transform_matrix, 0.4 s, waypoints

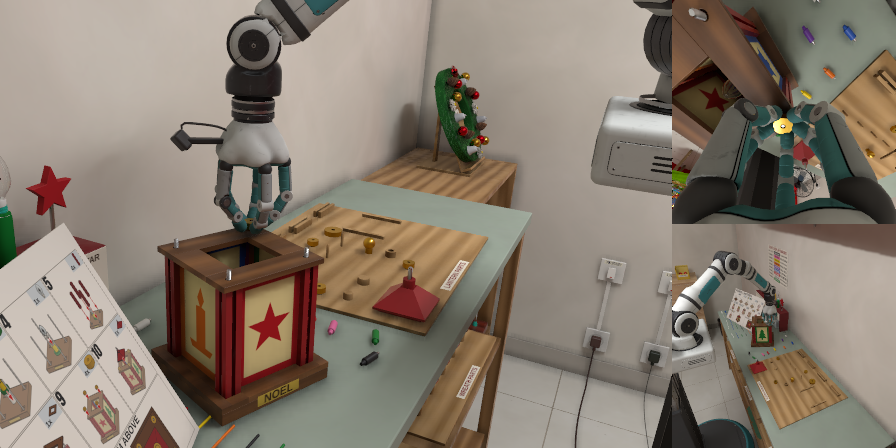R 610 314 202, 0 0 -100, -33 -95 0, 19, tips 0 -18 146, 16 -3 145, 11 12 145, -7 17 145, -18 -6 146. Base. Camera 154 1086 526, 36 -87 -34, -91 -40 6
matrix: 0.946 -0.325 -0.002 0.610 -0.325 -0.946 0.004 0.314 -0.003 -0.003 -1.000 0.202; gripper: 0.019; thumb: 0.000 -0.018 0.146; index: 0.016 -0.003 0.145; middle: 0.011 0.012 0.145; ring: -0.007 0.017 0.145; little: -0.018 -0.006 0.146
base: 0.000 0.000 0.000

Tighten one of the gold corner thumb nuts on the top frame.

matrix: 0.946 -0.323 -0.003 0.609 -0.323 -0.946 0.004 0.315 -0.004 -0.003 -1.000 0.202; gripper: 0.022; thumb: 0.000 -0.020 0.145; index: 0.017 -0.008 0.145; middle: 0.013 0.014 0.146; ring: -0.007 0.018 0.145; little: -0.020 -0.008 0.146
